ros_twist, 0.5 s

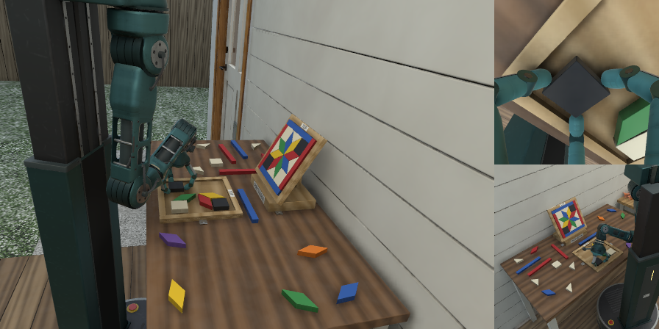R 89 234 841, 0 0 -100, 63 -78 0, 61, tips 0 -39 148, 33 19 147, -34 20 147. Base. Camera 420 -783 1431, -7 91 -42, 99 12 9

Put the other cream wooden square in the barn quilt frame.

twist: {linear: {x: 0.000, y: 0.000, z: 0.032}, angular: {x: 0.00, y: 0.00, z: 0.00}}
gripper: {position: 0.066}
thumb: {thumb_x: 0.000, thumb_y: -0.007, thumb_z: 0.003}
index: {index_x: 0.003, index_y: 0.003, index_z: 0.002}
middle: {middle_x: -0.004, middle_y: 0.000, middle_z: 0.000}
cmd_vel: {linear: {x: 0.000, y: 0.000}, angular: {z: 0.000}}
